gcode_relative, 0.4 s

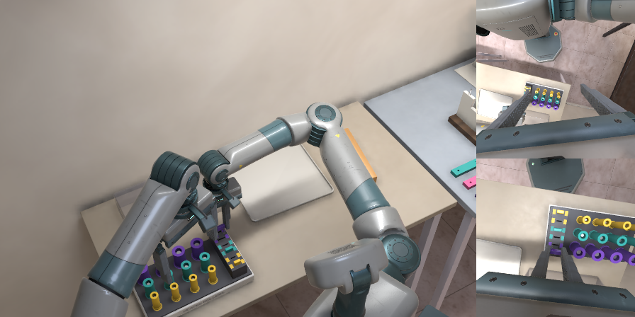R 551 -135 145, 0 0 -100, 38 93 0, 27. L 369 133 488, 0 0 -100, 0 100 0, 128. Base. Camera -198 573 1550, 46 -49 -74, -76 -65 -4

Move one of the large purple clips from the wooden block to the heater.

T1 G91 G1 X-1.2 Y0.2 Z-8.2 A0.0 B0.0 C0.5 S16.9
